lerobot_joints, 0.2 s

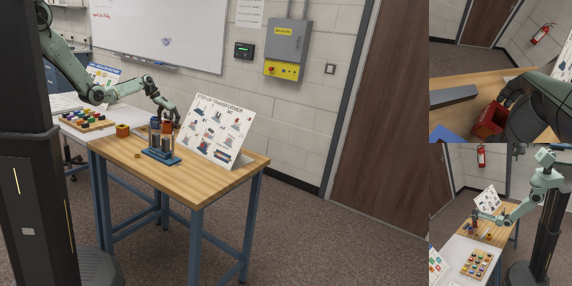R joints 34 28 70 -32 -80 63, 556 -443 947, 0 0 -100, -10 -99 0, 69, tips 19 12 149, 31 100 150, 8 100 150, -13 48 80. Torso joints 796. Base. Camera -1127 -687 1569, 92 -2 -40, 1 -100 7
{"j1.pos": 34.2, "j2.pos": 27.9, "j3.pos": 69.7, "j4.pos": -32.5, "j5.pos": -79.8, "j6.pos": 62.6, "grip.pos": 60, "thumb_x.pos": 19.3, "thumb_y.pos": 12.1, "thumb_z.pos": 148.8, "index_x.pos": 30.6, "index_y.pos": 100.1, "index_z.pos": 149.9, "middle_x.pos": 8.0, "middle_y.pos": 99.8, "middle_z.pos": 149.8, "ring_x.pos": -13.3, "ring_y.pos": 48.3, "ring_z.pos": 80.0, "t1.pos": 795.8, "forward.pos": 0.0, "left.pos": 0.0, "turn_left.pos": 0.0}

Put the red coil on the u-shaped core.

{"j1.pos": 34.2, "j2.pos": 27.9, "j3.pos": 68.4, "j4.pos": -32.7, "j5.pos": -78.5, "j6.pos": 63.4, "grip.pos": 60, "thumb_x.pos": 19.4, "thumb_y.pos": 12.5, "thumb_z.pos": 148.7, "index_x.pos": 30.6, "index_y.pos": 100.0, "index_z.pos": 149.9, "middle_x.pos": 8.0, "middle_y.pos": 100.0, "middle_z.pos": 149.9, "ring_x.pos": -13.4, "ring_y.pos": 47.9, "ring_z.pos": 80.3, "t1.pos": 795.8, "forward.pos": 0.0, "left.pos": 0.0, "turn_left.pos": 0.0}
